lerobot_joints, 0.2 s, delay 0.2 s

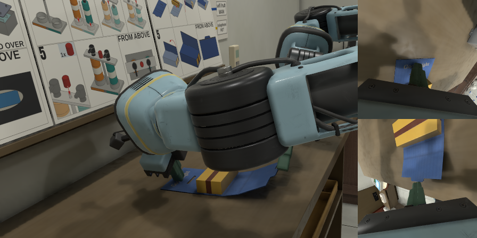R joints 119 25 -103 122 -113 47 -79, 390 54 52, 8 56 -82, 9 -83 -56, 0. L joints 109 30 -88 74 107 -59 37, 607 79 16, 0 -56 -83, 1 -83 56, 0. Torso joints 334. Base. Camera 241 799 353, 43 -87 -26, -90 -42 -7
{"right_j1.pos": 119.2, "right_j2.pos": 24.8, "right_j3.pos": -102.8, "right_j4.pos": 122.4, "right_j5.pos": -113.0, "right_j6.pos": 47.0, "right_j7.pos": -78.5, "right_grip.pos": 0, "left_j1.pos": 108.7, "left_j2.pos": 29.6, "left_j3.pos": -88.5, "left_j4.pos": 74.4, "left_j5.pos": 107.1, "left_j6.pos": -59.5, "left_j7.pos": 36.8, "left_grip.pos": 0, "t1.pos": 333.7, "forward.pos": 0.0, "left.pos": 0.0, "turn_left.pos": 0.0}

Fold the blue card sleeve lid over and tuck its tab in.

{"right_j1.pos": 121.2, "right_j2.pos": 24.7, "right_j3.pos": -102.8, "right_j4.pos": 126.3, "right_j5.pos": -132.4, "right_j6.pos": 52.4, "right_j7.pos": -71.7, "right_grip.pos": 0, "left_j1.pos": 108.6, "left_j2.pos": 29.5, "left_j3.pos": -88.6, "left_j4.pos": 74.3, "left_j5.pos": 107.0, "left_j6.pos": -59.6, "left_j7.pos": 36.8, "left_grip.pos": 0, "t1.pos": 332.5, "forward.pos": 0.0, "left.pos": 0.1, "turn_left.pos": 0.0}
